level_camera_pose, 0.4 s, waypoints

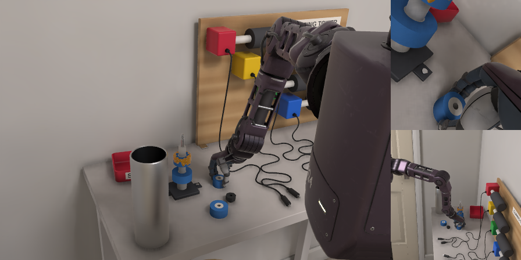R 83 624 931, 0 100 1, -51 -1 86, 31, tips 12 17 104, 20 61 106, 5 61 105, -9 36 47, -18 35 43. Base. Camera 642, 1 45 90, 100 -2 0
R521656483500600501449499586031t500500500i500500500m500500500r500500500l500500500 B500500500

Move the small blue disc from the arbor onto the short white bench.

R521656483500600501449499586035t500498500i500502500m500502500
